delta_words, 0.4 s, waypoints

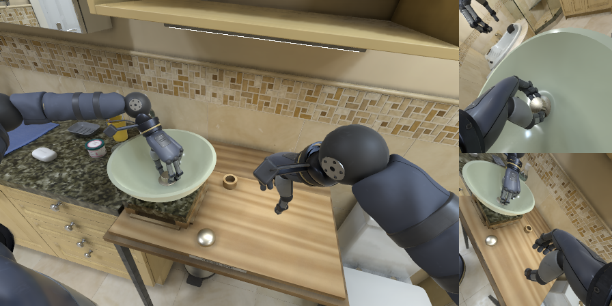R 115 348 300, 0 100 1, -29 -1 96, 47, tips 15 15 124, 21 78 125, 4 78 125, -13 79 122, -27 80 110. L -159 488 485, 0 100 0, -82 0 57, 30, tips 16 -24 124, 24 -69 125, 6 -69 125, -10 -43 56, -22 -42 51. Camera 1481, 5 62 78, 100 -7 0

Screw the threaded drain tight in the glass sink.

R right 0 open 1t500499500i500500500m500500500r500500500l500500500 L left 1 cw 52 close 15t501476493i498511497m499513495r500500500l500501501
